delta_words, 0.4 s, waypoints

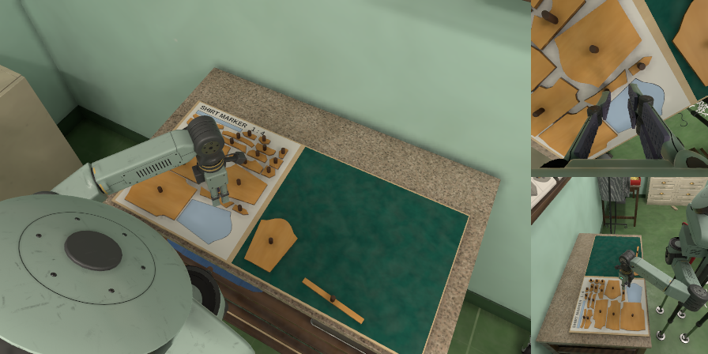R -145 968 585, 0 100 0, 39 0 -92, 28. Base. Camera 1042, -1 84 55, 100 2 0

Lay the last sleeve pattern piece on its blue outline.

R right 115 down 1 near 100 cw 3 B500500500
